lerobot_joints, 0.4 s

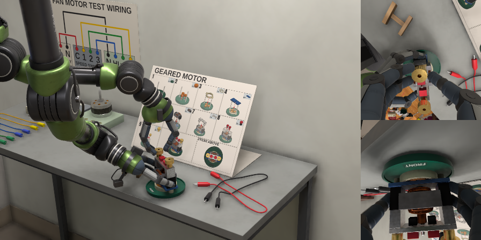R joints -47 1 55 -59 -87 12, 455 -104 46, 79 -18 -59, 22 98 0, 83, tips 0 -51 145, 12 49 147, -12 49 146. L joints -38 7 80 -12 -48 -161, 472 -71 120, -1 -1 -100, 91 -41 0, 22, tips 0 20 145, 12 -18 147, -12 -19 147. Torso joints 832. Base. Camera -393 -1325 855, 55 73 -39, 79 -61 -4
{"right_j1.pos": -46.6, "right_j2.pos": 1.4, "right_j3.pos": 54.8, "right_j4.pos": -59.4, "right_j5.pos": -86.9, "right_j6.pos": 11.7, "right_grip.pos": 66, "right_thumb_x.pos": 0.0, "right_thumb_y.pos": -51.3, "right_thumb_z.pos": 145.1, "right_index_x.pos": 11.5, "right_index_y.pos": 49.1, "right_index_z.pos": 146.5, "right_middle_x.pos": -11.5, "right_middle_y.pos": 49.2, "right_middle_z.pos": 146.3, "left_j1.pos": -38.5, "left_j2.pos": 6.5, "left_j3.pos": 79.5, "left_j4.pos": -11.6, "left_j5.pos": -47.6, "left_j6.pos": -160.8, "left_grip.pos": 17, "left_thumb_x.pos": 0.0, "left_thumb_y.pos": 20.1, "left_thumb_z.pos": 144.9, "left_index_x.pos": 11.5, "left_index_y.pos": -18.4, "left_index_z.pos": 146.7, "left_middle_x.pos": -11.5, "left_middle_y.pos": -18.7, "left_middle_z.pos": 146.6, "t1.pos": 831.7, "forward.pos": 0.0, "left.pos": 0.0, "turn_left.pos": 0.0}

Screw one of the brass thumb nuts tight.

{"right_j1.pos": -46.7, "right_j2.pos": 1.4, "right_j3.pos": 54.9, "right_j4.pos": -59.4, "right_j5.pos": -87.0, "right_j6.pos": 11.6, "right_grip.pos": 54, "right_thumb_x.pos": 0.0, "right_thumb_y.pos": -21.5, "right_thumb_z.pos": 141.5, "right_index_x.pos": 11.5, "right_index_y.pos": 24.9, "right_index_z.pos": 144.6, "right_middle_x.pos": -11.5, "right_middle_y.pos": 23.9, "right_middle_z.pos": 144.3, "left_j1.pos": -39.3, "left_j2.pos": 6.8, "left_j3.pos": 79.3, "left_j4.pos": -16.0, "left_j5.pos": -48.9, "left_j6.pos": -153.6, "left_grip.pos": 22, "left_thumb_x.pos": 0.0, "left_thumb_y.pos": 22.1, "left_thumb_z.pos": 145.0, "left_index_x.pos": 11.5, "left_index_y.pos": -21.5, "left_index_z.pos": 146.8, "left_middle_x.pos": -11.5, "left_middle_y.pos": -22.3, "left_middle_z.pos": 146.7, "t1.pos": 831.8, "forward.pos": 0.1, "left.pos": 0.0, "turn_left.pos": 0.0}
